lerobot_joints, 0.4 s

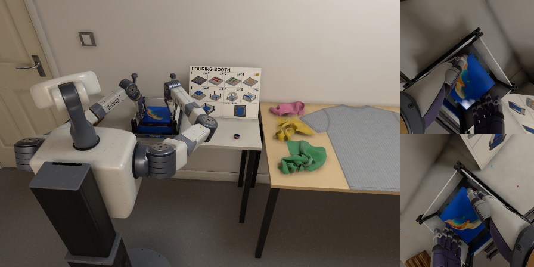R joints 71 24 -65 67 70 -72 122, 717 -71 922, 18 82 -55, 31 -57 -76, 29, tips 55 104 74, 26 141 100, 4 154 102, -18 142 101, -40 123 86. L joints 64 6 -50 61 48 -78 129, 717 -42 920, 23 -81 -53, -27 -58 77, 29, tips 55 -104 74, 27 -142 99, 5 -154 102, -18 -145 97, -39 -121 87. Torso joints 662. Base. Camera -581 -413 1846, 76 7 -65, 8 -100 -1
{"right_j1.pos": 70.7, "right_j2.pos": 24.2, "right_j3.pos": -64.7, "right_j4.pos": 66.8, "right_j5.pos": 70.1, "right_j6.pos": -71.6, "right_j7.pos": 121.6, "right_grip.pos": 30, "right_thumb_x.pos": 55.2, "right_thumb_y.pos": 103.6, "right_thumb_z.pos": 74.2, "right_index_x.pos": 25.8, "right_index_y.pos": 140.8, "right_index_z.pos": 99.7, "right_middle_x.pos": 4.1, "right_middle_y.pos": 153.6, "right_middle_z.pos": 101.9, "right_ring_x.pos": -17.6, "right_ring_y.pos": 142.0, "right_ring_z.pos": 101.3, "right_little_x.pos": -39.7, "right_little_y.pos": 122.7, "right_little_z.pos": 85.7, "left_j1.pos": 63.9, "left_j2.pos": 5.7, "left_j3.pos": -49.5, "left_j4.pos": 61.4, "left_j5.pos": 48.2, "left_j6.pos": -78.4, "left_j7.pos": 128.7, "left_grip.pos": 30, "left_thumb_x.pos": 55.5, "left_thumb_y.pos": -104.1, "left_thumb_z.pos": 74.2, "left_index_x.pos": 26.8, "left_index_y.pos": -141.7, "left_index_z.pos": 98.7, "left_middle_x.pos": 4.7, "left_middle_y.pos": -153.7, "left_middle_z.pos": 101.5, "left_ring_x.pos": -17.7, "left_ring_y.pos": -144.7, "left_ring_z.pos": 97.5, "left_little_x.pos": -39.0, "left_little_y.pos": -120.9, "left_little_z.pos": 87.4, "t1.pos": 662.1, "forward.pos": 0.0, "left.pos": 0.0, "turn_left.pos": 0.0}

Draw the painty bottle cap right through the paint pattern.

{"right_j1.pos": 71.5, "right_j2.pos": 23.8, "right_j3.pos": -66.2, "right_j4.pos": 67.0, "right_j5.pos": 67.5, "right_j6.pos": -72.9, "right_j7.pos": 123.6, "right_grip.pos": 31, "right_thumb_x.pos": 55.2, "right_thumb_y.pos": 103.6, "right_thumb_z.pos": 74.2, "right_index_x.pos": 26.3, "right_index_y.pos": 142.4, "right_index_z.pos": 97.6, "right_middle_x.pos": 4.1, "right_middle_y.pos": 152.6, "right_middle_z.pos": 102.8, "right_ring_x.pos": -17.8, "right_ring_y.pos": 144.4, "right_ring_z.pos": 97.6, "right_little_x.pos": -39.7, "right_little_y.pos": 122.7, "right_little_z.pos": 84.7, "left_j1.pos": 64.9, "left_j2.pos": 5.0, "left_j3.pos": -50.8, "left_j4.pos": 60.4, "left_j5.pos": 46.3, "left_j6.pos": -80.1, "left_j7.pos": 130.2, "left_grip.pos": 30, "left_thumb_x.pos": 55.6, "left_thumb_y.pos": -104.4, "left_thumb_z.pos": 74.4, "left_index_x.pos": 26.4, "left_index_y.pos": -142.8, "left_index_z.pos": 97.6, "left_middle_x.pos": 4.1, "left_middle_y.pos": -153.0, "left_middle_z.pos": 102.4, "left_ring_x.pos": -18.0, "left_ring_y.pos": -144.3, "left_ring_z.pos": 97.4, "left_little_x.pos": -39.7, "left_little_y.pos": -122.6, "left_little_z.pos": 85.2, "t1.pos": 662.1, "forward.pos": 0.0, "left.pos": 0.0, "turn_left.pos": 0.0}
